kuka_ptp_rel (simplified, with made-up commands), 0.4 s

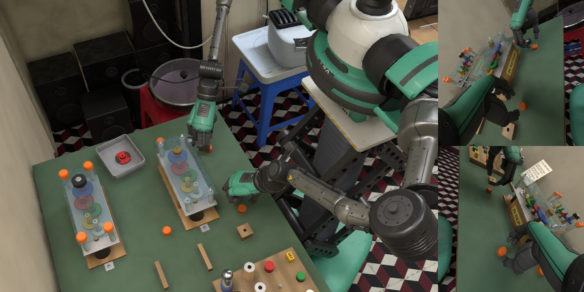R joints 50 76 -88 122 52 -26 8, 342 -185 45, 0 1 -100, 64 77 1, 33, tips 15 23 124, 23 71 126, 7 71 126, -10 40 66, -21 39 60. L joints 89 48 -126 125 26 -36 61, 340 58 69, 0 1 -100, -65 76 1, 31, tips 15 -24 124, 24 -71 125, 6 -70 125, -10 -40 66, -22 -39 59. Torso joints 325. Base. Camera 664 627 1085, -26 -58 -77, -91 41 0

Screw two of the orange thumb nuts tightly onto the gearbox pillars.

R: PTP_REL {A1 -0.50, A2 -0.41, A3 -0.12, A4 -0.62, A5 -0.67, A6 0.48, A7 0.27}
R: GRIP(33.7)
L: PTP_REL {A1 -4.38, A2 -1.22, A3 0.91, A4 -3.37, A5 -3.70, A6 1.00, A7 1.21}
L: GRIP(33.5)
L: SET_thumb({thumb_x 0.0, thumb_y 4.0, thumb_z 0.7})
L: SET_middle({middle_x 0.0, middle_y -3.0, middle_z 0.7})
L: SET_ring({ring_x 0.3, ring_y 0.0, ring_z 1.7})
